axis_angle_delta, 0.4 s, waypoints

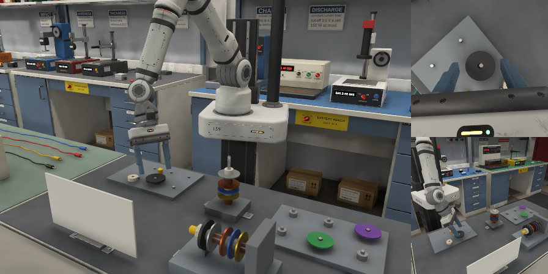R 554 -142 61, 32 27 -91, 63 -78 -1, 69. Base. Camera 1400 225 466, -92 -23 -32, -25 97 0

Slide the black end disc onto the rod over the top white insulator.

position: 0.1 0.0 -2.9; rotation: -1.00 0.06 -0.04 0.2
base: 0.0 0.0 0.0
